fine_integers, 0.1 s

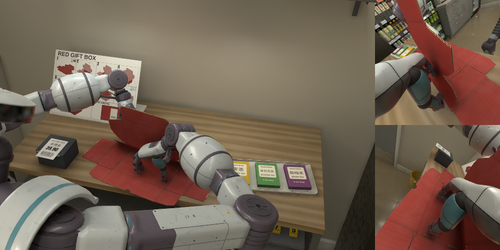R 661 -45 22, 4 1 -100, -3 100 1, 85, tips 21 5 153, 31 111 154, 6 110 154. L 760 123 50, -11 4 -99, 24 97 1, 37, tips 22 -18 143, 23 -96 144, 9 -55 93. Base. Camera -255 -677 1057, 72 38 -59, 48 -88 2
66103,-4456,2227,-455,31005,124,8464,2114,537,15275,3123,11064,15431,564,11019,15402,75991,12343,5010,-3706,-30005,-358,3706,2243,-1771,14309,2270,-9566,14389,877,-5469,9327,0,0,0

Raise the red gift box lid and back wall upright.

66273,-4685,437,-431,31014,7,8285,2100,697,15353,2975,10935,15442,568,11008,15406,75861,12291,4536,-3871,-29905,-392,3995,2244,-1796,14326,2171,-10099,14495,880,-5462,9323,-6,-1,1
